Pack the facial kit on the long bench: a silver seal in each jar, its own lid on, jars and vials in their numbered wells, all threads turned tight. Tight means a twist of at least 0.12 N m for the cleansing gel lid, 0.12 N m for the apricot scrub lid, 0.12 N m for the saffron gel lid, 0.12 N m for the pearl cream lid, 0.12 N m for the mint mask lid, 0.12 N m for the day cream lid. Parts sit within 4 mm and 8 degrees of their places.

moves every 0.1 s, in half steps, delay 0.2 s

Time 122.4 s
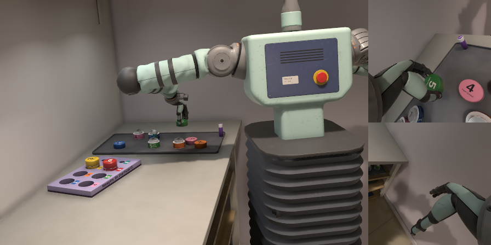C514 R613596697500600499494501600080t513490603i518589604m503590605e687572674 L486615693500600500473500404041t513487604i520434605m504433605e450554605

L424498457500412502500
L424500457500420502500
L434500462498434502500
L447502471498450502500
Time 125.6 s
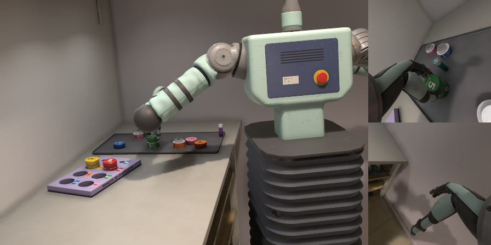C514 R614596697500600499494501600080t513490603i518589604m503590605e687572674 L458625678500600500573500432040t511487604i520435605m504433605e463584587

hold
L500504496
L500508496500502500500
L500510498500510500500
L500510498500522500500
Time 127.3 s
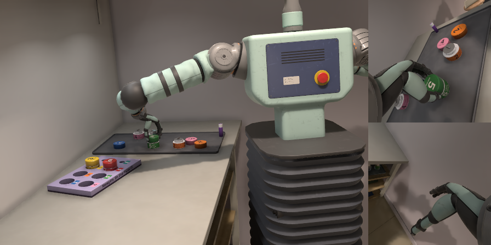C514 R614596697500600500494500600080t513490603i518589604m503590605e687573674 L457625677499600500425500434041t512488604i520436605m504434604e453566595

L498510500500572500500
L498510500500548500500
L500510500498526500500
hold
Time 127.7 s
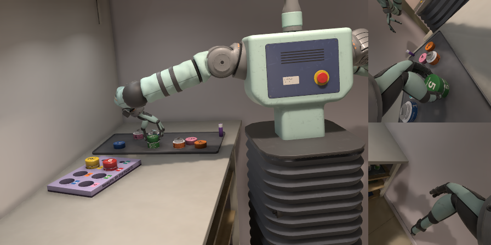C514 R614596697500600500494500600080t513490603i518589604m503590605e687572674 L457625677500600500400500493041t513488604i520436605m504434604e453567611

hold
L500502498
L500492498500496500500
L495468492500478500500
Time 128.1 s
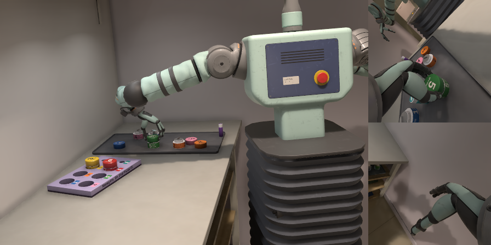C514 R614596697500600500494500600080t513490603i518589604m503590605e687572674 L457625677499600500400499505041t513488604i520436605m504434604e453567614

L492442481502456500500
L486436459502438500500
L479442442500428498500
L474456432500420498500e516472386
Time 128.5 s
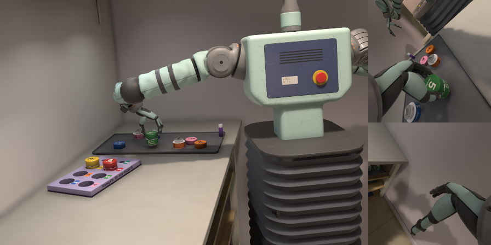C514 R613596698500600499494501600080t513490603i518589604m503590605e687572674 L456619676499600500401499487041t512488604i520435605m504434605e451562607

L469470428500416500500e531490377
L465478427500412500500e541488378
L465484427500410500500t505460485i498520495e550502389
L467488427500410500500e561526400
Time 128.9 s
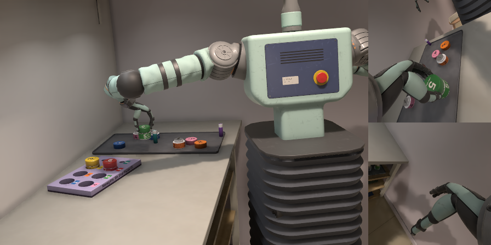C514 R613596697500600500494501600080t513490603i518589604m503590605e687572674 L450610662500600500425500434041t512488604i520435605m504434605e454554581

L467492429500410500500e574558411
L467494429500408500500e576562429
L470496430500408500500e575556443
L470498432500410502500e569552460
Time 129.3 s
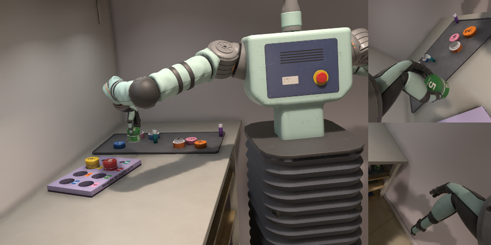C514 R613596697500600499494501600080t513490603i518589604m503590605e687573674 L442608646500600500485500401040t512488604i521436605m504434605e468559558

L468498431498408502500e562546470
L470498430498408500500e548530478
L470500430500410500500e535514483
L467500429500410500500e523510490
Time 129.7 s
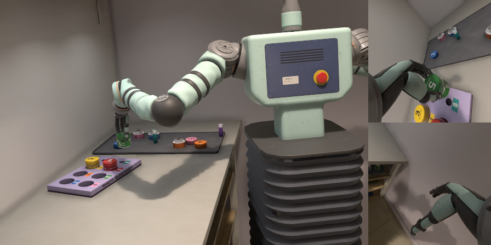C514 R613596697500600499494501600080t513490603i518589604m503590605e687573674 L434607631500600500553500415040t512488604i521436605m504434605e483570548

L465498425498410500500e512506495
L463500423498410500500e500504502
L463504423498412500500e493508509
L465510425498420500500t506460485
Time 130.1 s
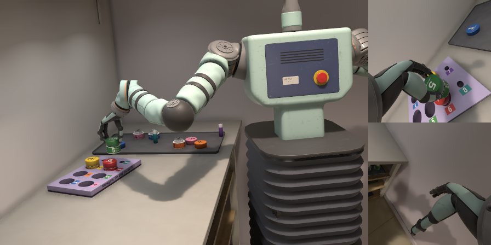C514 R613596697500600500494500600080t513490603i518589604m503590605e687573674 L426607615500600501595500469040t512488604i521436605m504434605e489573545

L468516431498430500500
L477520450498448500500
L487522469498466498500
L495516486498480498500
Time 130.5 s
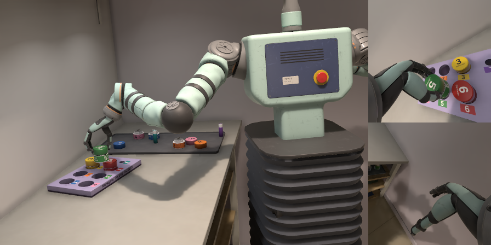C514 R613596697500600499494501600080t513490603i518589604m503590605e687573674 L418610598499600501596500529040t514488604i521435605m504434605e488574547

L500508496
L502500500498498500500
hold
hold
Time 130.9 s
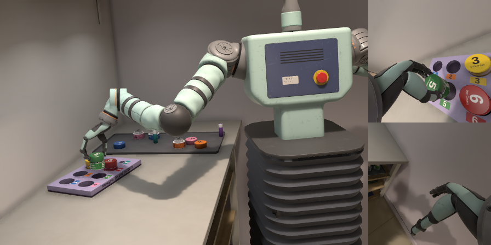C514 R613596697500600499494501600080t513490603i518589604m503590605e687573674 L416614594500600500589500545040t514488604i521435605m504434605e487577549

L502498500
hold
L502502500
L502508502
L502520502
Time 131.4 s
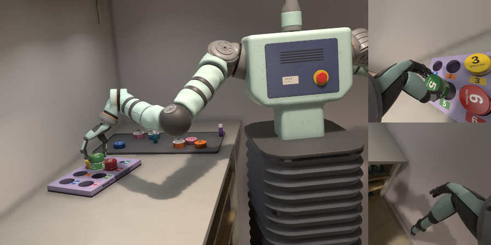C514 R613596697500600500494501600080t513490603i518589604m503590605e687573674 L416614594500600500589500546040t514488604i521435605m504434605e487577549

L502530500t503460485
L502530498
L502526498
L502520500
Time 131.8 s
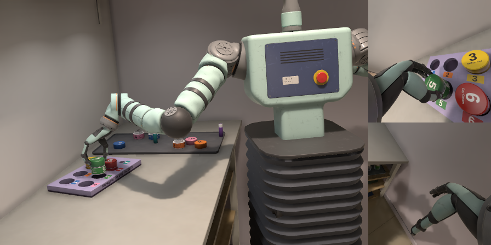C514 R613596697500600499494501600080t513490603i518589604m503590605e687573674 L416619595500600500589500546040t514488604i521435605m504434605e487579550

L502514500
L502508498
L502504498
hold
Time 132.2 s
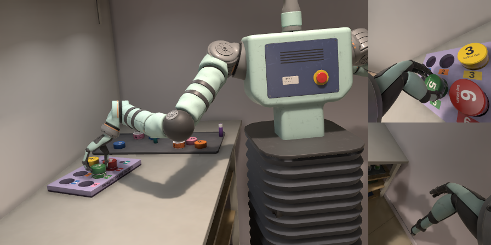C514 R613596697500600499494501600080t513490603i518589604m503590605e687573674 L416624595500600500589500546040t514488604i521435605m504434605e488581551

hold
hold
L500508500
L502516500500502500500t502460485
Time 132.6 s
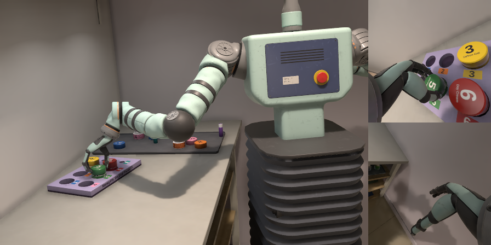C514 R614596697500600499494501600080t513490603i518589604m503590605e687573674 L416625595500600500589500546040t514488604i521435605m504434605e489582551

L502518500500510500500
L500520498500524498500
L502520498500554498500
L502520498500582498500e532464459
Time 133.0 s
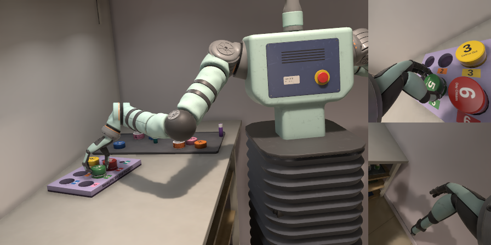C514 R614596697500600499494501600080t513490603i518589604m503590605e687573674 L416625595499600500591501540040t513487604i521435605m504434604e489581550

L502520496502596496500e544492472
L501520494500602496500e541520490
L501520494500606498500e520510496
L499520494500606500500e496504504
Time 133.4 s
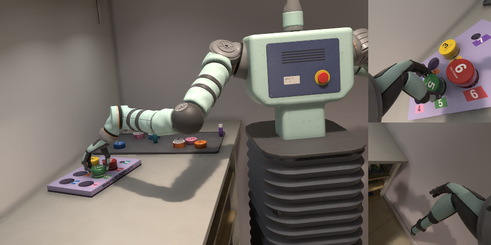C514 R614596697500600499494500600080t513490603i518589604m503590605e687573674 L417625595500600500598500480040t512487604i521435605m504433604e495575543

L497520494502606500500e475504514
L497520494500606498500e454504526
L495520494500606498500e439502538
L495520494500606498500e426500549
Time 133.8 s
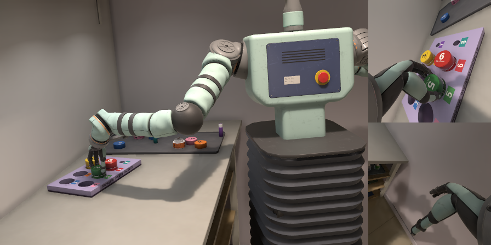C514 R614597697500600499494501600080t513490603i518589604m503590605e687573674 L417625594499600500553500415040t511487604i521435605m504433604e494575544

L496520496500606498500
L496520496498608498500
L494520497498608498500
L494520499498606498500
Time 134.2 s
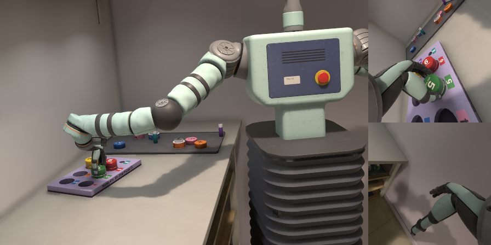C514 R614596697500600500494500600080t513490603i518589604m503590605e687573674 L417626594499600500476500403040t511487604i521435605m504434604e479573553

L494520499498606498500
L494518499498606498500
L494518501498606498500
L492518501500606500500e472490547
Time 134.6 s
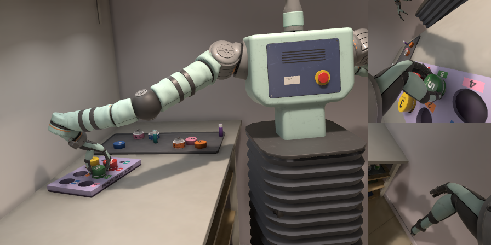C514 R614596697500600500494500600080t513490603i518589604m503590605e687573674 L417626594499600500413499450040t512488604i521436605m504434604e464568568

L494518501500606500500e478478526
L494518501498606498500e489482513
L494518501498606498500e502492496
L496518500500602498500e505498486
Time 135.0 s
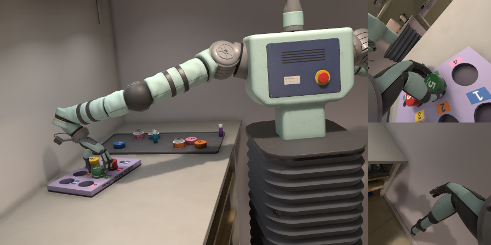C514 R614597697500600499494501600080t513490603i518589604m503590605e687573674 L416626594499600500404499527040t515487604i521435605m504434604e458563577

L496518500500580498500t500460486m501519495e509502483
L498518500502552498500e511510485
L496518500502528498500
L494518499
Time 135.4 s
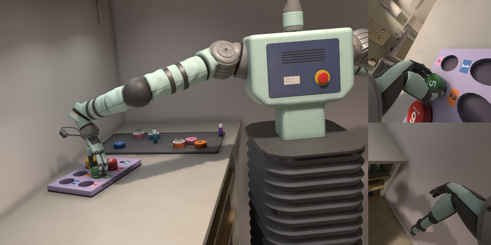C514 R614597697500600499494501600080t513490603i518589604m503590605e687573674 L416626594499600499440500580040t521487604i520434605m503435604e458560575

hold
hold
L496508498500494500500t497479496i499511499m501510498
L498498498502486500500t501500500i500501500m500501500
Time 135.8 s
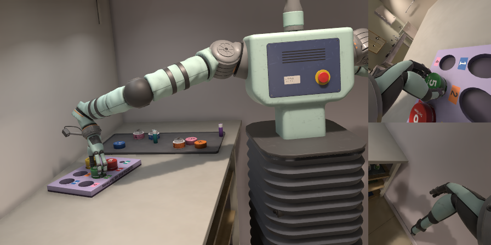C514 R614597697500600499494501600080t513490603i518589604m503590605e687573674 L416626594499600500446500584039t523486604i520433605m503435604e458560574

L498496498502484498500t501501500i500499500m500499500
L500496498500484498500t501501500i500498500m500499500
Lt501501500i500498500m500499500
Lt501502500i500498500m500498500
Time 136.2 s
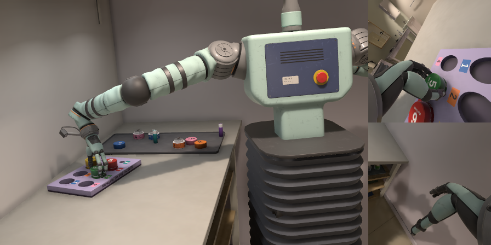C514 R613596697500600499494501600080t513490603i518589604m503590605e687573674 L416626594500600500438500578044t522489604i520432605m503433605e458558574

L502494500t497509500i500492500m501492500
L502492498t493508500m501489500
L502486498t492506500i500496500m501493500
L504480502500498502500t494502500m501499500
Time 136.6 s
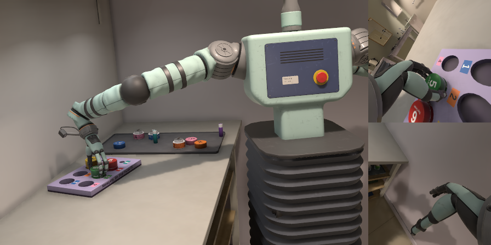C514 R613596697500600499494501600080t513490603i518589604m503590605e687573674 L416625594500600500436500577054t521494604i520426605m504428605e457557574

L515470513500492500500t496500500i500501500
L529464528500484500500
L549474552500470500500
L569490572502456500500
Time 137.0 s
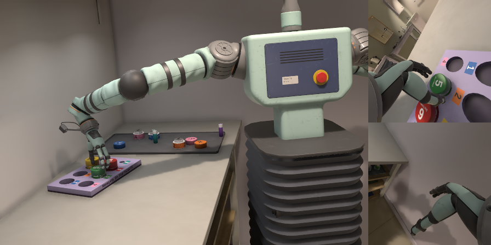C514 R613596697500600500494501600080t513490603i518589604m503590605e687573674 L418620596500600499432500574060t514497604i520424605m505424605e457553574

L578496579502446500500
L578496581502442498500
L578498579502438498500
L578498579502436498500e503514494
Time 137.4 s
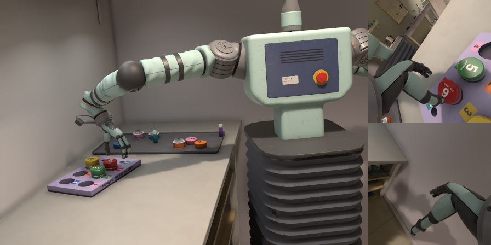C514 R613596697500600499494501600080t513490603i518589604m503590605e687573674 L432618612499600499412499547060t513497604i520425605m505424605e456546575

L578496579502434498500e510536483
L576496579502432500500e514542479
L576498579502430500500e512532483
L576498579504430500500
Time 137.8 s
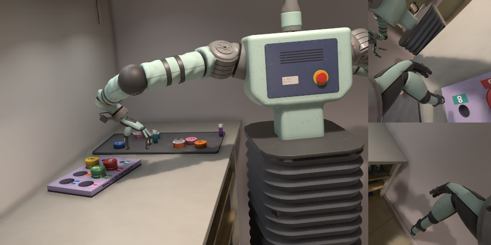C514 R613596697500600500494500600080t513490603i518589604m503590605e687573674 L449618630499600499400499500060t513497604i520425605m505424605e456549574

L576496579504432500500
L576496579504432500500
L576498579502434500500
L576498579502436500500
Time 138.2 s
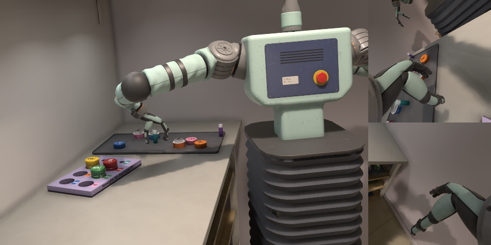C514 R613596697500600500494501600080t513490603i518589604m503590605e687573674 L465619648499600499413498450059t513497604i520425605m505424605e458554571

L576498581504438500500
Re500498500 L578496581504440500500e474494565
L575496577504448500500e480526570
L567500570506454499500
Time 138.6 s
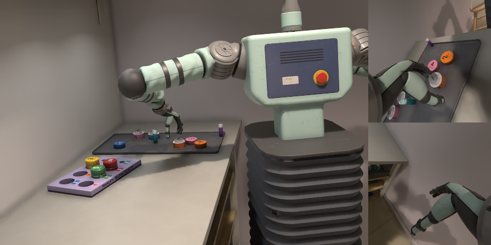C514 R613596697500600499494501600080t513490603i518589604m503590605e687573674 L481619665499600498446497416059t513497604i520425605m505424605e455553578

L551504556506466499500
L538506539504476500500
L520506520502486500500
L509502507
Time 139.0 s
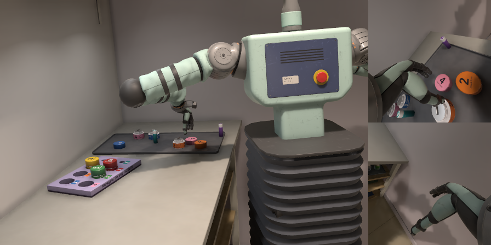C514 R613596697500600499494501600080t513490603i518589604m503590605e687573674 L494620679499600499474499404059t513497604i520425605m505424605e453562592

hold
hold
hold
L502504498
L502512498
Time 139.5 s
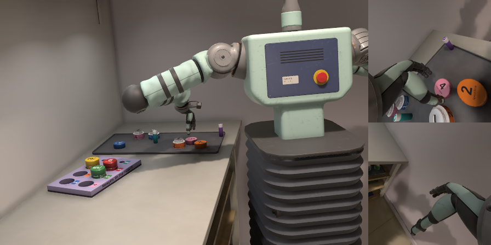C514 R613596697500600500494501600080t513490603i518589604m503590605e687572674 L496621681500600500478500403059t513497604i520425605m505424605e454568595

L500524498
L500534498
L502532498
L502524498
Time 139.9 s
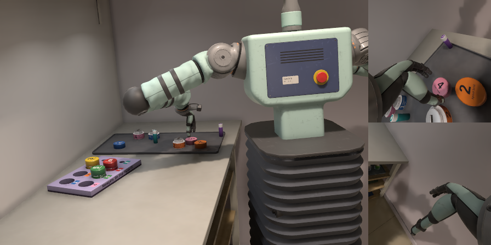C514 R613596697500600499494501600080t513490603i518589604m503590605e687573674 L496625681500600500478500403059t513497604i520425605m505424605e455570594

L502516498
L502506500
L500500500
L500498498
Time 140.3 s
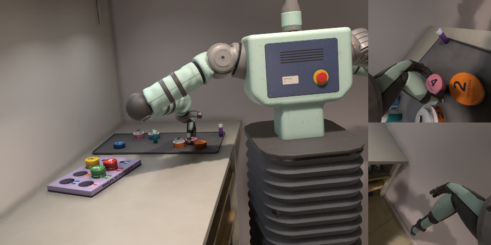C514 R613596697500600499494501600080t513490603i518589604m503590605e687573674 L496631681500600500477500403059t513497604i520425605m505424605e457575594

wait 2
Lt500496500i500503500m500503500
Lt500494500i500506500m500505500
Lt499494500
Lt499494500i500505500m500505500
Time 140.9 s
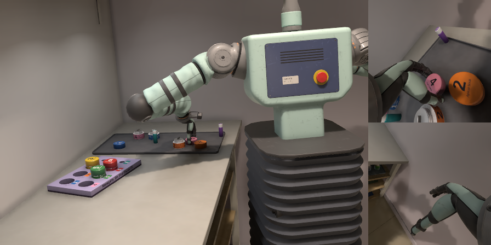C514 R613596697500600499494501600080t513490603i518589604m503590605e687573674 L496632681500600500478500403056t513495604i520426605m505426605e457575594

Lt500495500i500505500m500505500
Lt500495500i500505500
Lt500501500i500499500m500504500
Lt501493500i500503500m500502500
